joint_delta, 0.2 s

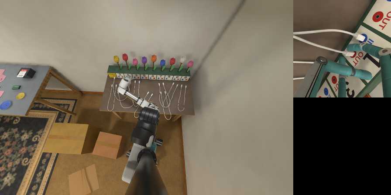R joints -3 24 17 99 -11 -84 61, 405 -689 891, 16 -62 -77, 19 -74 64, 47, tips 0 54 154, 16 9 199, -16 9 199. Torso joints 490. Base. Head -72 66. Camera -8 -67 1991, 12 -38 -92, -95 -31 0

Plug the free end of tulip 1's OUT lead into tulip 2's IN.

R493504500527511486487501t500499499i500500500m500500500 B500500500
